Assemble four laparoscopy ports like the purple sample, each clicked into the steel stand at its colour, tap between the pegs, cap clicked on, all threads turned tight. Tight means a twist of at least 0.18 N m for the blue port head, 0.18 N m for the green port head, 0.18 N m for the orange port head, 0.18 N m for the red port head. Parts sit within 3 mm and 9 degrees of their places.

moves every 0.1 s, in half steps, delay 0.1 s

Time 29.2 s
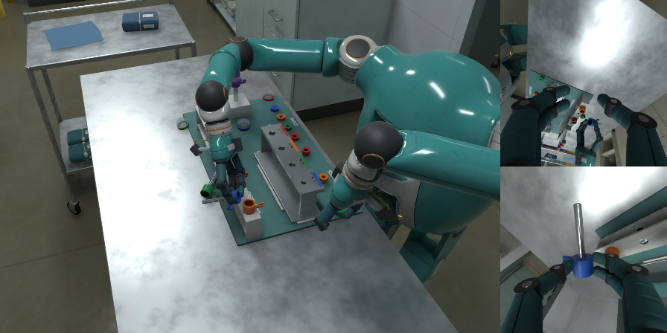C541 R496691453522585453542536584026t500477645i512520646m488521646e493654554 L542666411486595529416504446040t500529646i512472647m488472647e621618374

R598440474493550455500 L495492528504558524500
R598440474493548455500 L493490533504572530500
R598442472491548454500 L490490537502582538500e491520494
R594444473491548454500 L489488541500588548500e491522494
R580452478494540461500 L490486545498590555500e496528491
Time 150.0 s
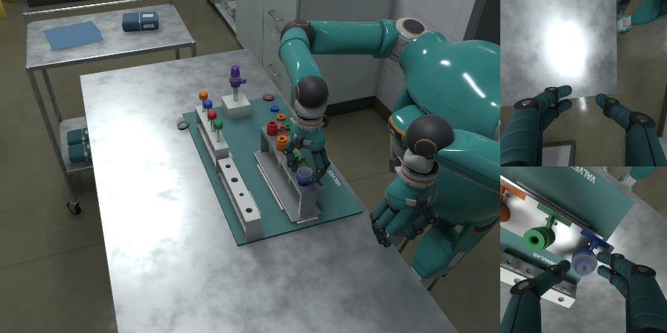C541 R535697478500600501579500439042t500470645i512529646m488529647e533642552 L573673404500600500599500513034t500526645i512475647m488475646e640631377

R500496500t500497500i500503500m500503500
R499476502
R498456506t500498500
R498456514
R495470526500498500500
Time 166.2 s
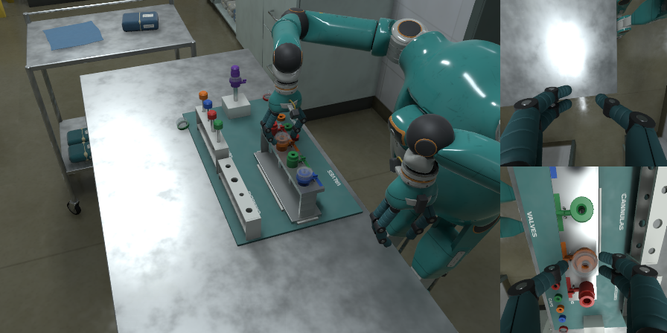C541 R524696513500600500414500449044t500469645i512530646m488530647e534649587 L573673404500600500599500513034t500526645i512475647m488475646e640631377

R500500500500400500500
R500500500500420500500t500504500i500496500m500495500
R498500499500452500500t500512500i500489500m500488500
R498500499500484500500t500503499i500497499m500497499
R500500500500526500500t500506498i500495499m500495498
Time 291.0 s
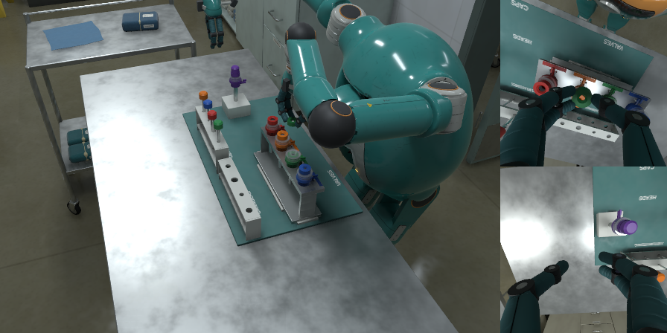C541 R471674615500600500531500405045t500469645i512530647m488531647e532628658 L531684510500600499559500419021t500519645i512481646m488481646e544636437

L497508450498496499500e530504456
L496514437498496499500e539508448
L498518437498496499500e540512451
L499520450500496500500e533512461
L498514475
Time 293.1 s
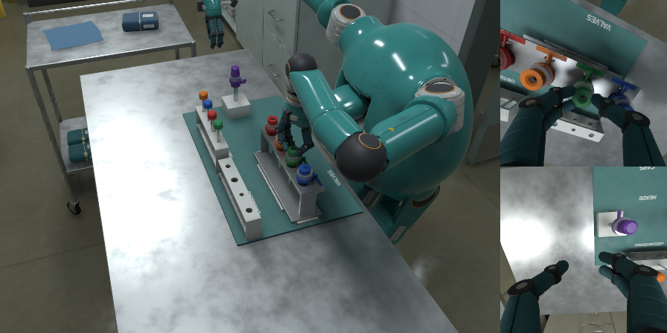C541 R471674615500600500531500405045t500469645i512530647m488531647e532628658 L531693495500600499562500421021t500519645i512481646m488481646e553642424

hold
L500500500500502500500t500495498i500503499m500504499
L500500500500506500500t500499500i500500501m500501500
Lt500501500i500498500m500498500
L500496500t500503500i500497500m500497500
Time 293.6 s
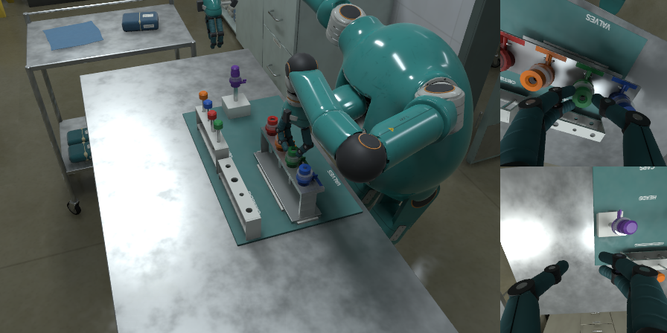C541 R471674615500600500531500405045t500469645i512530647m488531647e532628658 L531693495500600499560500420023t500520645i512480647m488480646e553642424

L502484501
L502472499
L513478483t500501500
L522492471t500501500i500499500m500499500
L519506476t500502500
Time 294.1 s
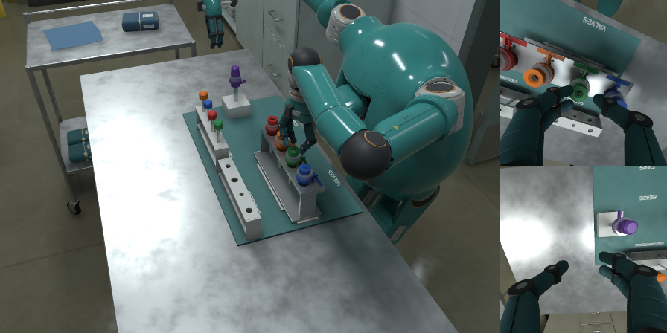C541 R471674616500600500531500405045t500469645i512530647m488531647e532628658 L534689491500600499560500420028t500523645i512477646m488478646e557640422

L506514491m500499500
L500520500
L499522502500500500500
L500520500i500498501m500497501
L503516497i500496502m500496502
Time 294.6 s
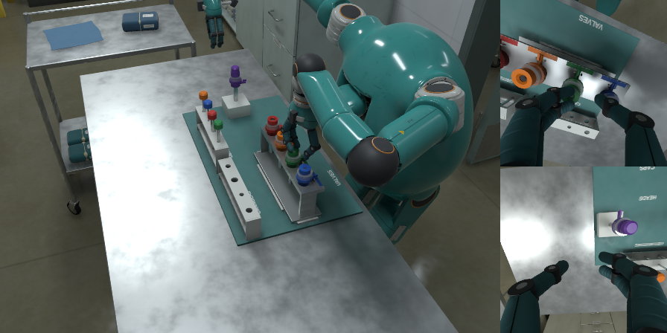C541 R471674616500600500531500405045t500469645i512530647m488531647e532628658 L534691491499600501560501420028t500525645i512480644m488480644e558641420

L503500497i500495503m500495503
L503486497m500494503
L502486501i500496503
Li500499500m500499500
L500498500i500501499m500501499
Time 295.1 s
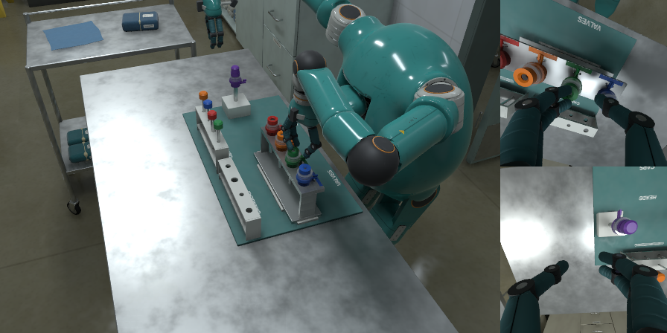C541 R471674615500600500531500405045t500469645i512530647m488531647e532628658 L535689490500600500560500420033t500525645i512474648m488474647e558640421

Li500502499m500502499
R500502494500496500500t500504500i500496500m500495499 L499496498
R499504465500484500500t500505500i500495500m500494499e487494488 L501484488500494500500
R498508431500468500500t500505500i500495500m500495500e469492475 L501470471500484500500
R497510402500454500500m500497500 L499468434500466500500e560476460
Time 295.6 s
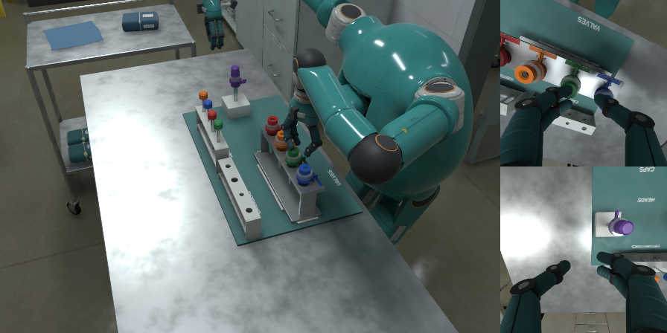C541 R471675608500600500542500409036t500473645i512526647m488526646e528627655 L535686488500600499564500423032t500525645i512476647m488476646e561638419

R495514385500446500500 L498474398500450500500e589478445
R495512377499442502500 L500476382500442500500e604482445
R497514377500442500500 L500476382500442500500e599488456
R497512379500442500500 L500474384500442500500e594486467
R497516379500442500500 L500478384501442498500e585488475
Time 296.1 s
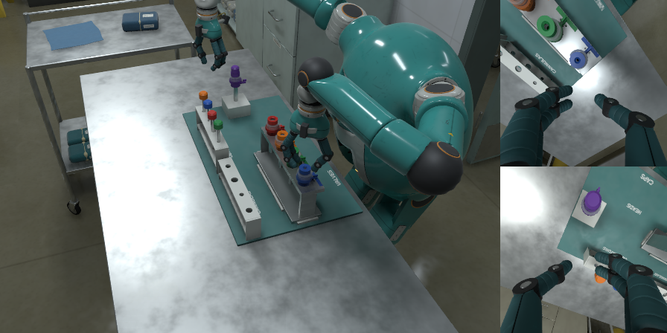C541 R470678577500600501582500443033t500474645i512525647m488525646e511627638 L535679459500600500593500464032t500525645i512476647m488476646e586633406

R495514379498444499500 L500478382500440500500
R497514387498448499500 L501476386498442499500
R499520419500460500500 L501480403498450499500
R498522454499476502500 L501486426500462500500
R499516481 L501492459500478500500
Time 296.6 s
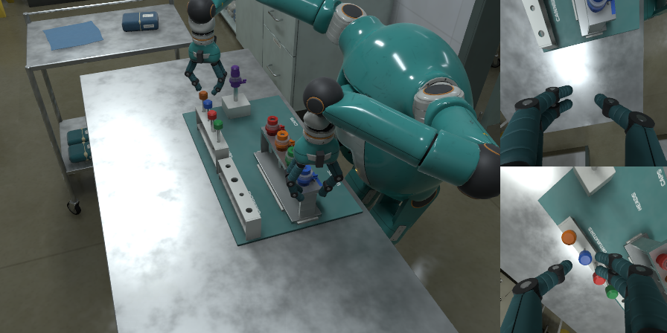C541 R469683552500600501598500480033t500475645i512525647m488525646e500630619 L535674431500600500599500512032t500525645i512476647m488476646e601631404

L499496487
hold
hold
hold
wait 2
R500520500
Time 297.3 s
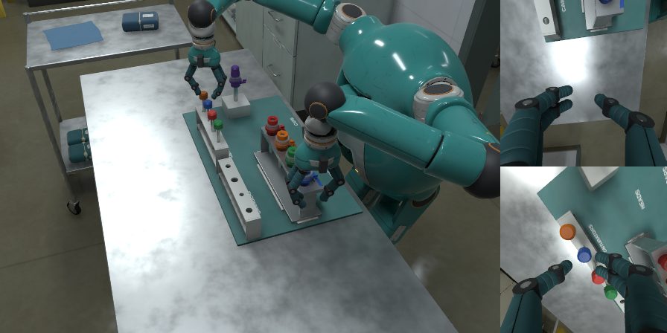C541 R469684551500600500598500481033t500475645i512525647m488525646e500630619 L535673430500600500599500515032t500525645i512476647m488476646e602631404

R500538500
R500544500501502498500
R500536500499504498500t500504500i500496500m500496500
R500522500500500500500t500511500i500489500m500489500
Rt500504499i500497499m500497499
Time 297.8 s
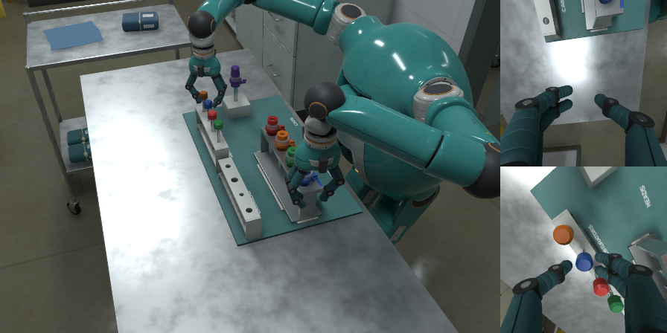C541 R469692551501600500598499479029t500477645i512523647m488523646e499634620 L534673430500600500599500514032t500525645i512476647m488476646e602631404

R500500500500496500500t500502500i500498500m500498500
Rt500503499i500498499m500498499
Rt500509498i500493499m500493499
Rt500514495i500489497m500489497
Rt500515494i500488496m500488496
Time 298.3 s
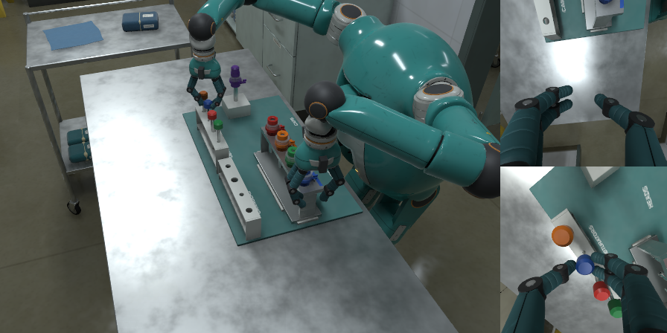C541 R469693551501600500598499481019t500482645i512518646m488519646e499634620 L535673430500600500599500515032t500525645i512476647m488476646e602631404

Rm500488496
Rm500488496
hold
R500496500
R500470500
R500442500
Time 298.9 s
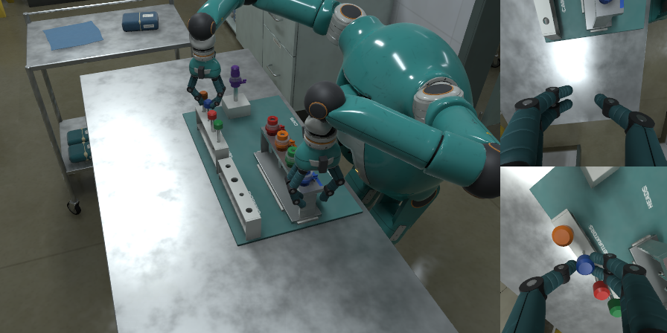C541 R469690551501600500598499481018t500483645i512517646m488518646e500633620 L534673430500600500599500515032t500525645i512476647m488476646e602631404

R500422500
R500414500
R500410500
R502410499
R511404490500504500500
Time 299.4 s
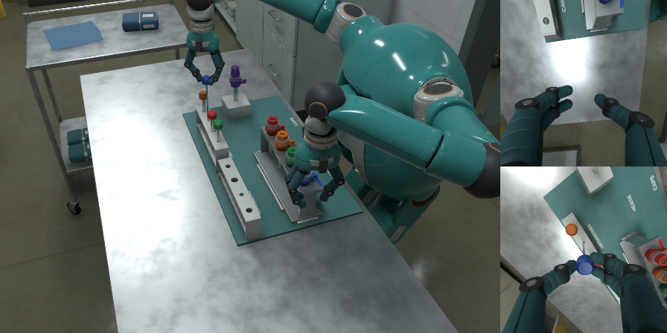C541 R469667551501600500598499481018t500483645i512517646m488518646e501625617 L535673430500600500599500515032t500525645i512476647m488476646e602631404

R520402480500506500500e512448470
R526414472500506500500e515444467
R529432470500508500500e516448469
R528458472500508500500
R529480470500508500500
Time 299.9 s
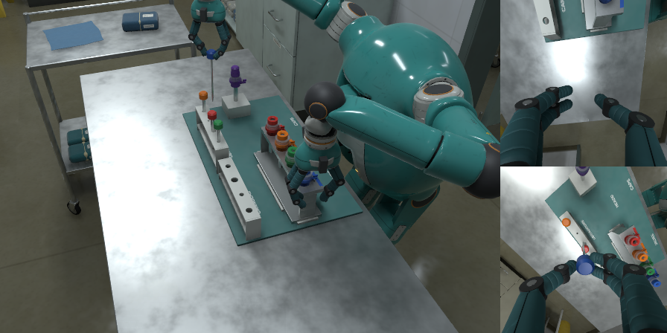C541 R476647544500600499597500475018t500483645i512517646m488518646e505612610 L535673430500600500599500515032t500525645i512476647m488476646e602631404

R545496454500512500500
R565498432500518500500
R577500419500522500500
R583502414501522498500
R585504415501522498500
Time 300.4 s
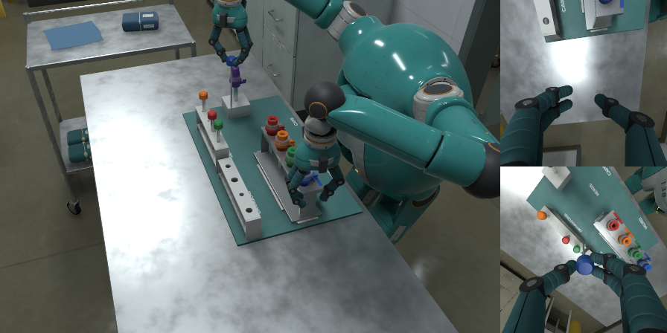C541 R493647527500600500591500459018t500483645i512517646m488518646e506608598 L535673430500600500599500515032t500525645i512476647m488476646e602631404

R587502415500524500500
R585502413498524499500
R585502413498524499500
R585502415498524499500
R585502415499524498500
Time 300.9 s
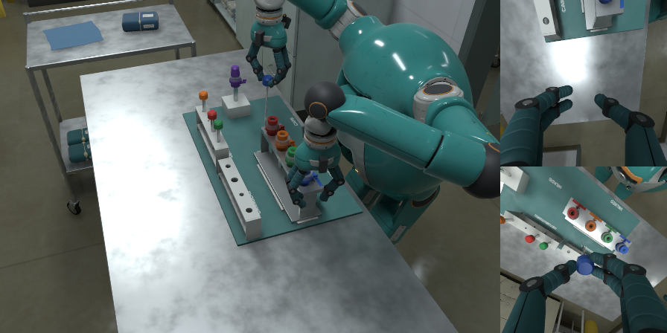C541 R516647504500600500580500440018t500483645i512517646m488518646e511602577 L535673430500600500599500515032t500525645i512476647m488476646e602631404

R583502414501522498500
R579504420500520500500
R562508438498516499500
R539512461498512499500
R517510482
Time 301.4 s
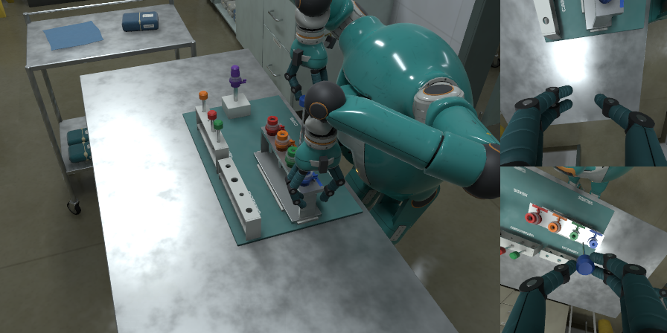C541 R534649485500600500569500427018t500483645i512517646m488518646e521600559 L535673430500600500599500515032t500525645i512476647m488476646e602631404

hold
hold
hold
hold
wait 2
R499506487499500498500
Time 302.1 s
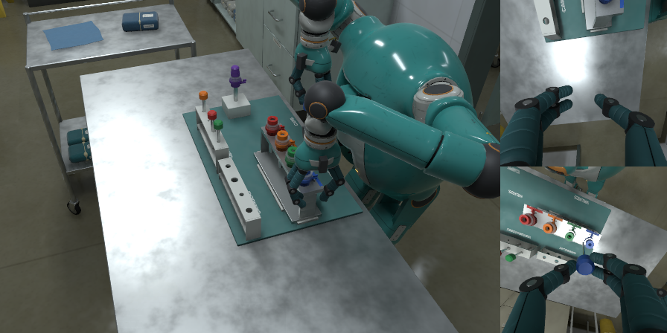C541 R535650485500600500568500427018t500483645i512517646m488518646e521600558 L535673430500600500599500515032t500525645i512476647m488476646e602631404

R498512475
R498514468499500498500
R499514473499500498500
R500522485499502498500
R499528496
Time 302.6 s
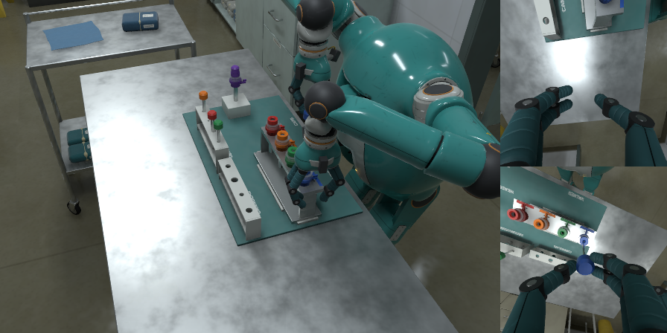C541 R535654478502600498568497427018t500483645i512517646m488518646e522603553 L535673430500600500599500515032t500525645i512476647m488476646e602631404

R500520500
hold
hold
hold
R499526502
R500554500
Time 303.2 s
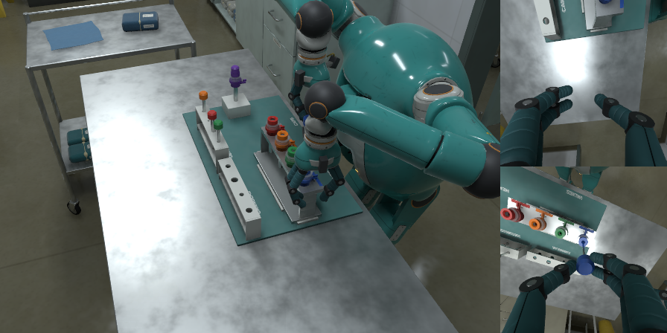C541 R535657478503600498568497427018t500483645i512517646m488518646e521604553 L535673430500600500599500515032t500525645i512476647m488476646e602631404

R498574499
R500582500
R500588500
R500586500
R500572500
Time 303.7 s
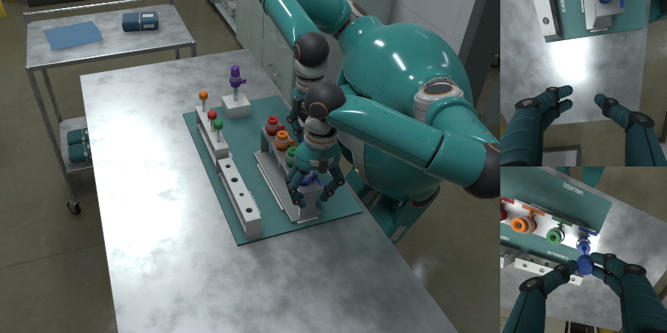C541 R535678478503600498568497427018t500483645i512517646m488518646e516613552 L535673430500600500599500515032t500525645i512476647m488476646e602631404

R499554502
R500538500
R498528501
R498516501t500513495m500487495
hold
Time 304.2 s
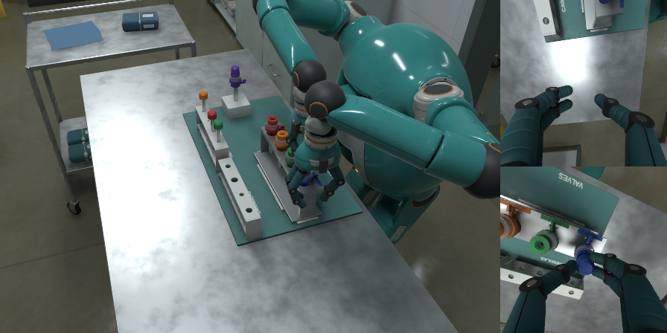C541 R535689478503600498568497427018t500483645i512517646m488518646e514617551 L535673430500600500599500515032t500525645i512476647m488476646e602631404

hold
hold
R498500501500502500500t500507498i500494498m500493498
R498500501500504500500t500499500i500499500m500499500
R498500501500504500500t500498500i500501500m500501500
Rt500497500i500502500m500502500
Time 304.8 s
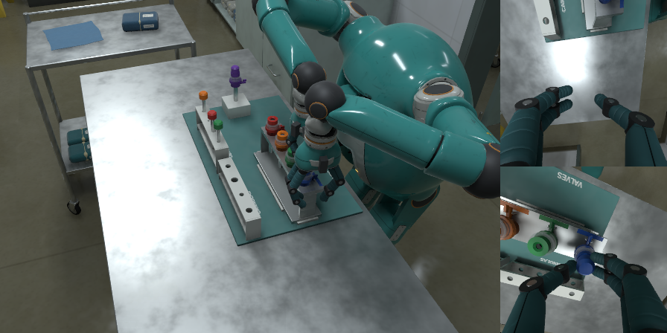C541 R535690478503600498566497425021t500482645i512518646m488520647e514617551 L535673430500600500599500515032t500525645i512476647m488476646e602631404

Rt500496500i500503500m500503500
Rt500493500i500507500m500506500
R500498500i500507500m500506500
Rm500504500
Rt500498501i500502500
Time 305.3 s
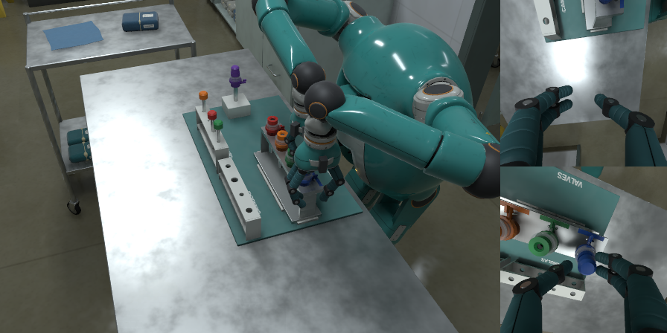C541 R534690479503600498566497425035t500474645i512526647m488526647e514617551 L535673430500600500599500514032t500525645i512476647m488476646e602631404

hold
R498486501t500501500i500498500m500498500
R495464505t500507498i500494499m500494499 L499500502
R482452514500498500500t500503499i500498499m500497499
R463458532500494500500t500499500i500499500m500499500
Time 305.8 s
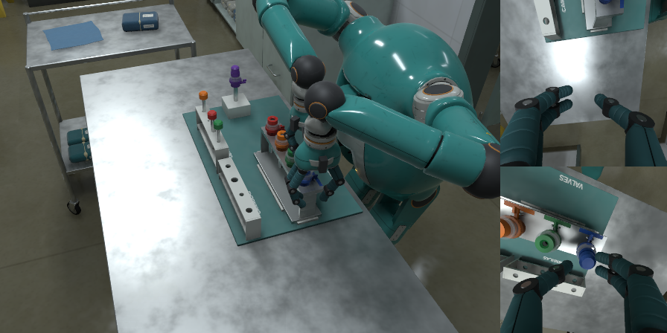C541 R533683480503600498567497426029t500478644i512523646m488523646e514614553 L535673430500600500599500515032t500525645i512476647m488476646e602631404

R455472538500492500500i500501501m500502500 L498500499
R465486530500494500500i500501501
R466496528502494501500
R453500537501492502500
R434502553501490502500
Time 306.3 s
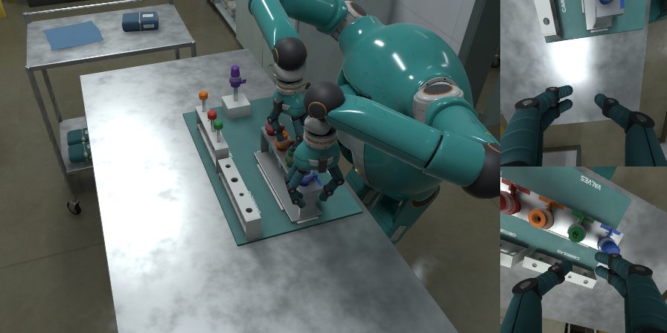C541 R522680489502600498572497430033t500475645i512524647m488525646e509613564 L534673430500600500599500515032t500525645i512476647m488476646e601631404

R421504566501488502500e474504568
R413504572502488501500
R411502572500486500500
R411506572501486502500
R413504572501488502500
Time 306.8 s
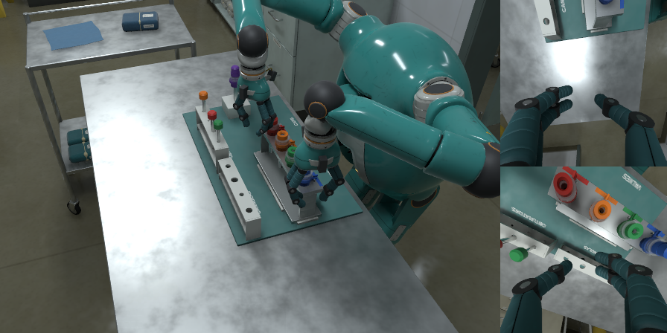C541 R499680508501600499579498439033t500475645i512524647m488525646e502616583 L534673430500600500599500515032t500525645i512476647m488476646e602631404

R413502572501488502500
R413502570501486502500
R428508560501488502500
R450516541502492501500
R474518522
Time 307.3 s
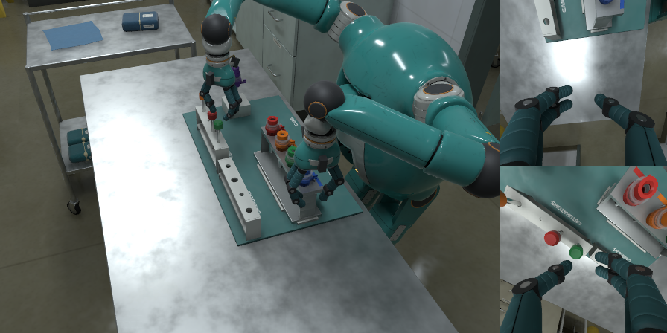C541 R479682524501600500585499448033t500475645i512524647m488525646e499621596 L534673430500600500599500515032t500525645i512476647m488476646e602631404

hold
R500502500499500502500
hold
hold
hold
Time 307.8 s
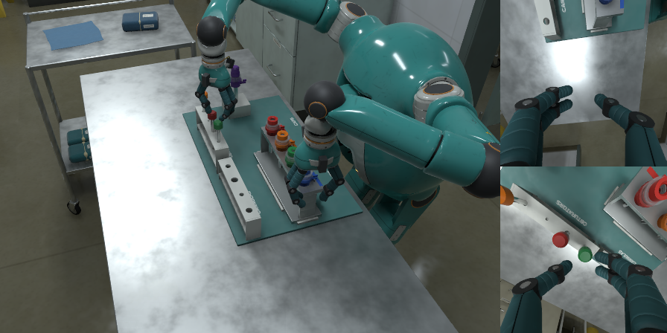C541 R478684525500600500586500448033t500475645i512524647m488525646e499622597 L534673430500600500599500515032t500525645i512476647m488476646e602631404

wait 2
R502518501
R504536501
R504544501500502500500
R500536500500504500500t500503501i500495500m500497501
R499522502500502500500t500511501i500489500m500489501
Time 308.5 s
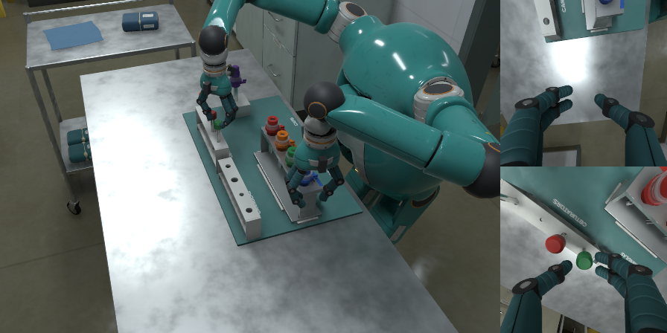C541 R478692525500600500585500447032t500475645i512524647m488524646e498625597 L534673430500600500599500514032t500525645i512476647m488476646e601631404

R500508500500498500500t500504499i500496499m500497499
R500500500500496500500t500503500i500497500m500497500
R500500500t500504499i500498499m500497499
Rt500510497i500493498m500491498
Rt500515494i500489496m500487496
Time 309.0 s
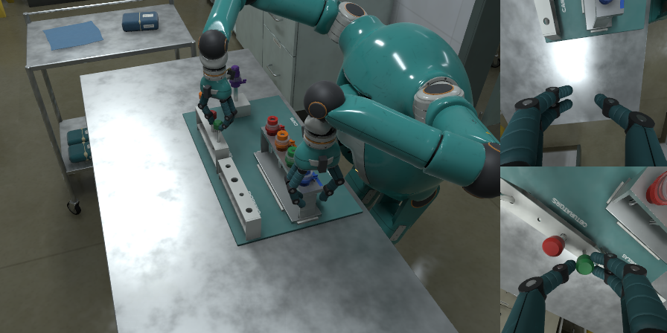C541 R478693525500600500586500449020t500482646i512518646m488519647e497625597 L534673430500600500599500515032t500525645i512476647m488476646e602631404

Rt500516494i500487496m500487496
Ri500488496
hold
Rm500487495
R500496500
R500470500
R500440500
R500418500e515460500
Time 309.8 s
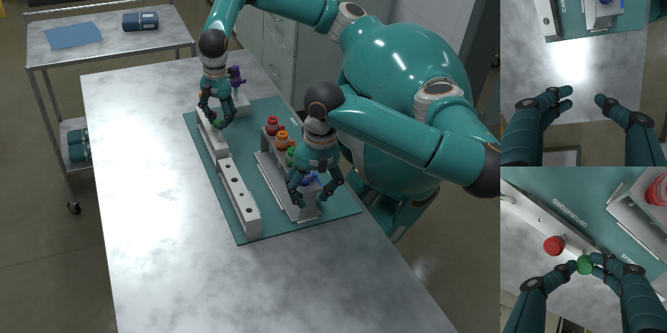C541 R478688525500600500586500449017t500483645i512516646m488518647e498623597 L534673430500600500599500515032t500525645i512476647m488476646e601631404

R500412500e516458494
R502410499e518460494
R512408495
R542428480500506500500
R576444464500510500500
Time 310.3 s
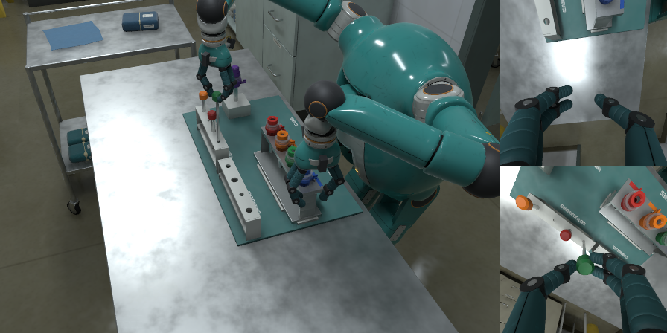C541 R480665525500600500585500448017t500483645i512516646m488518647e503612595 L534673430500600500599500515032t500525645i512476647m488476646e601631404

R599454454500512500500
R606458451500512500500
R606458451501512498500
R606460451501514498500
R606466451501514498500
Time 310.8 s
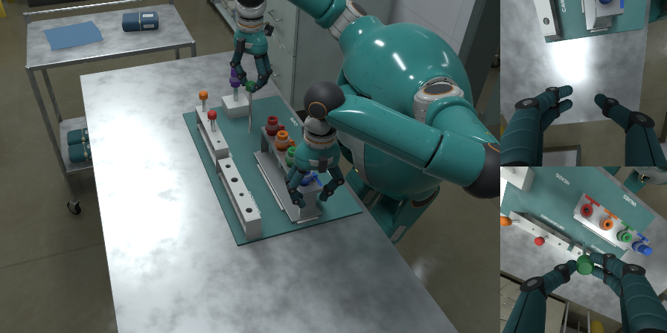C541 R507653512500600500579500439017t500483645i512516646m488518647e510601585 L534673430500600500599500515032t500525645i512476647m488476646e601631404

R603476453501512498500
R582492464500508500500
R554504475498506499500
R526506488
hold
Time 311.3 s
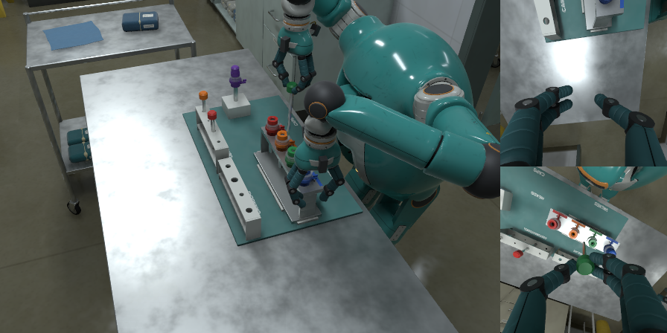C541 R528649503500600500573500432017t500483645i512516646m488518647e516596577 L534673430500600500599500515032t500525645i512476647m488476646e601631404

hold
hold
hold
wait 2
R499506487501500498500
R501512473
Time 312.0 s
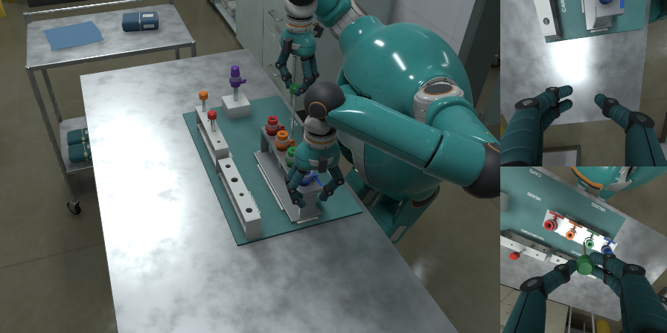C541 R528649502500600499573499432017t500483645i512516646m488518647e516597576 L534673430500600500599500514032t500525645i512476647m488476646e601631404

R502514468501500498500
R503514474 L500500500
R502522486
R501528496
R500520500
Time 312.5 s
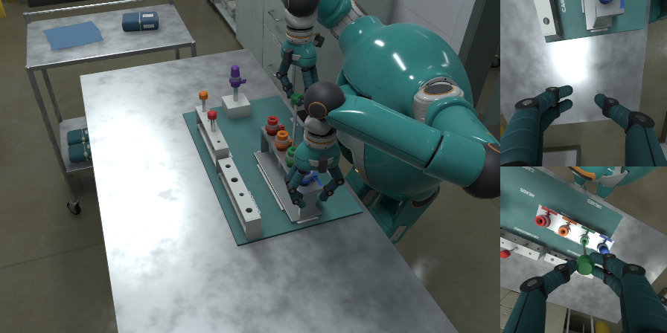C541 R529654496501600500573499432017t500483645i512516646m488518647e516599570 L534673430500600500599500515032t500525645i512476647m488476646e601631404

hold
hold
R500524500
R500554500
R500576500
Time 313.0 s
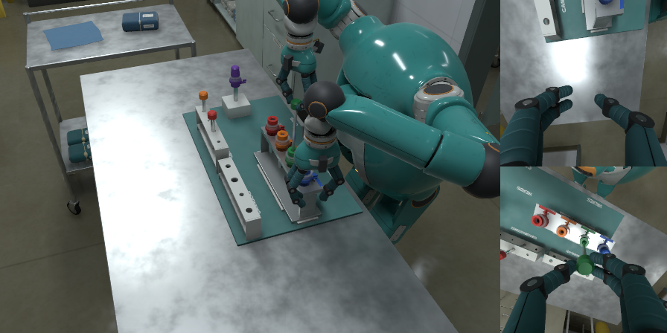C541 R529660496501600500573499432017t500483645i512516646m488518647e514601570 L534673430500600500599500515032t500525645i512476647m488476646e601631404

R501582498
R500586500
R500584500e487526488
R500570500
R500552500
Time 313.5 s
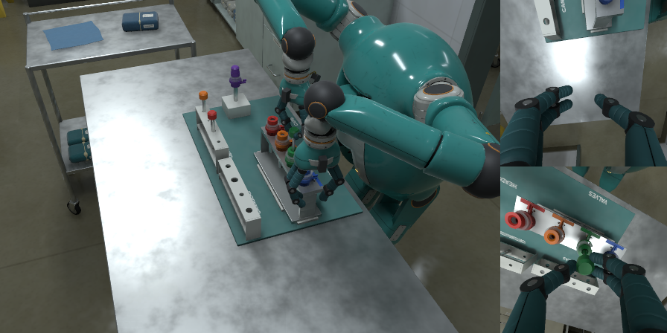C541 R529682496501600500573499432017t500483645i512516646m488518646e510609567 L534673430500600500599500515032t500525645i512476647m488476646e601631404

R499538502
R499528502
R499516502
hold
hold
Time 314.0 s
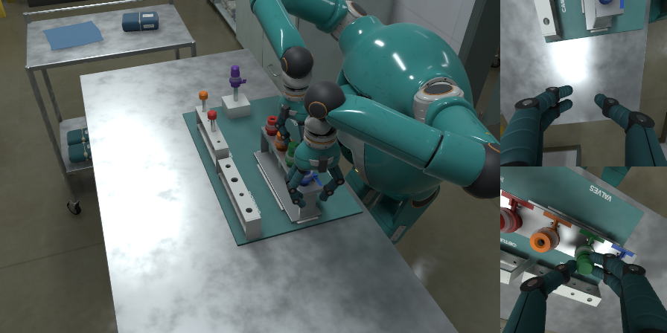C541 R529690496501600500573499432017t500483645i512516646m488518647e509611566 L534673430500600500599500515032t500525645i512476647m488476646e601631404

hold
R498500499501504498500t500507497i500495498m500493498
R498500499501506498500t500499500i500499500m500499500
R499500502500504500500t500498500i500501500m500501500
Rt500498500i500502500m500503500
Rt500497500i500504500m500503500
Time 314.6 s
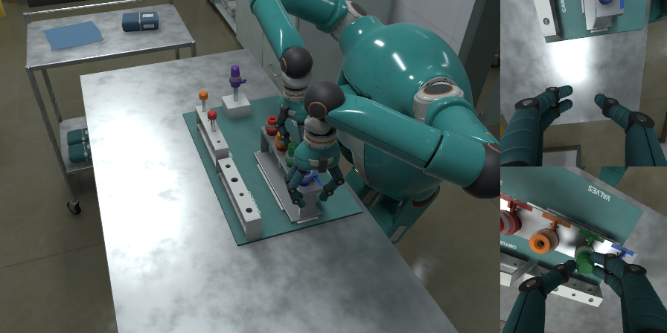C541 R529689496502600500571498430022t500481645i512518647m488521647e509611566 L534673430500600500599500515032t500525645i512476647m488476646e601631404

Rt500492500i500508500m500507500
Ri500508500m500507499
Ri500505500m500504500
R500494500t500499500i500500499m500499500
R495474503t500501500i500498500
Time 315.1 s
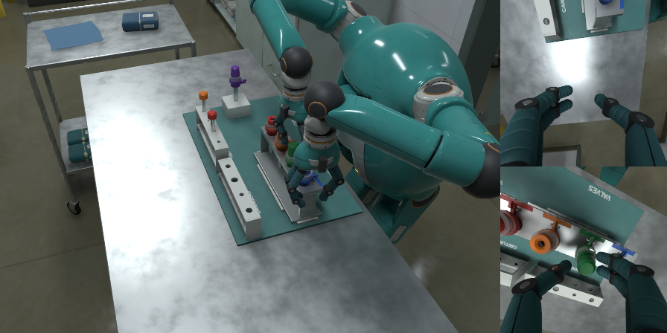C541 R529689496502600500571499430036t500473645i512526646m488527647e509611566 L534673430500600500599500514032t500525645i512476647m488476646e601631404

R489452511500502500500
R474454528500506500500
R460468543500510500500
R461484539
R469494533502506501500
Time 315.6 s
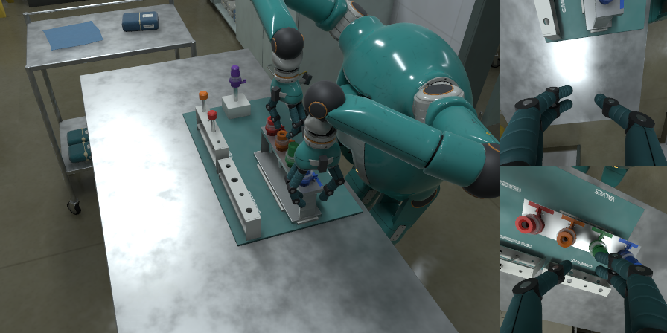C541 R521680504502600499568498426033t500474645i512524647m488525647e508607577 L534673430500600500599500514032t500525645i512476647m488476646e601631404

R457500545502508501500
R439500565500514500500
R425502580500516500500
R419504586501516502500
R416504590501516502500
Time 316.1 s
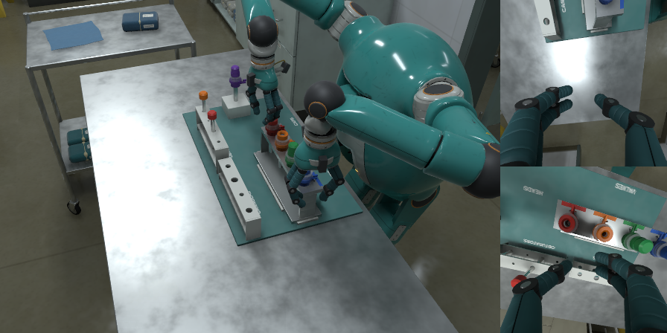C541 R505680521501600499558499419033t500474645i512524647m488525647e505609595 L534673430500600500599500514032t500525645i512476647m488476646e601631404

R417502588502518501500
R417502588500518500500
R417502588502518501500e511510569
R419502588502518501500
R417500586501516502500
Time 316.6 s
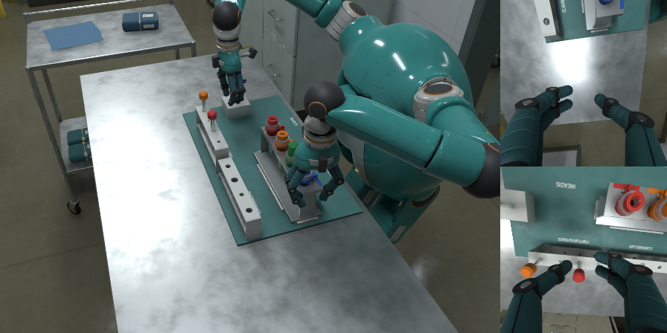C541 R483681545501600500544499410033t500474645i512524647m488525647e506613616 L534673430500600500599500514032t500525645i512476647m488476646e602631404

R417504588501516502500
R422504585501516502500
R442512563500514500500
R463518540500508500500
R481514516
